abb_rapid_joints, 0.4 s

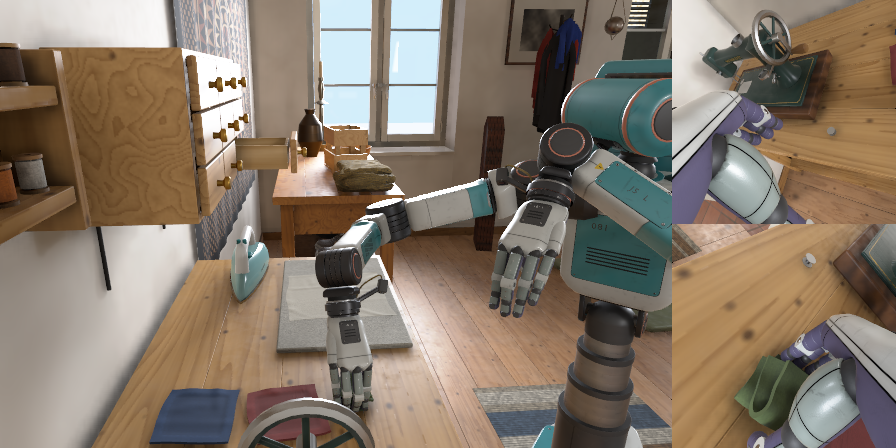R joints 69 56 -62 84 87 -69 -33, 591 -315 25, -11 -15 -98, 58 79 -18, 75, tips 15 3 121, 21 93 122, 4 93 123, -12 93 119, -28 93 103. L joints 92 10 -61 107 51 -116 77, 515 -78 265, 0 0 -100, -100 0 0, 93, tips 15 10 122, 21 -103 119, 4 -105 123, -13 -106 119, -28 -102 98. Torso joints 289. Camera 1149 123 570, -72 -62 -31, -65 76 0
T_ROB_R: MoveAbsJ [69.0,56.3,-61.5,83.9,87.2,-69.3,-32.6], vmax, fine, tool0;
T_ROB_R: g_MoveTo 75.0;
T_ROB_R: Set_thumb [15.4,2.8,121.5];
T_ROB_R: Set_index [21.1,92.7,122.1];
T_ROB_R: Set_middle [4.2,92.8,122.7];
T_ROB_R: Set_ring [-12.4,93.4,119.3];
T_ROB_R: Set_little [-27.9,93.2,102.6];
T_ROB_L: MoveAbsJ [92.1,9.6,-60.7,106.8,50.6,-116.0,76.6], vmax, fine, tool0;
T_ROB_L: g_MoveTo 93.1;
T_ROB_L: Set_thumb [15.0,9.7,122.0];
T_ROB_L: Set_index [21.2,-103.4,119.0];
T_ROB_L: Set_middle [4.0,-105.0,122.9];
T_ROB_L: Set_ring [-12.5,-105.6,119.4];
T_ROB_L: Set_little [-28.4,-101.5,98.4];
Set_torso [288.8];

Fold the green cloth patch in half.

T_ROB_R: MoveAbsJ [69.0,56.0,-61.6,83.5,87.0,-69.5,-32.8], vmax, fine, tool0;
T_ROB_R: g_MoveTo 75.4;
T_ROB_R: Set_thumb [15.4,2.6,121.4];
T_ROB_R: Set_index [21.1,92.9,122.2];
T_ROB_R: Set_middle [3.5,93.1,122.6];
T_ROB_R: Set_ring [-12.4,93.2,119.3];
T_ROB_R: Set_little [-28.3,93.2,102.2];
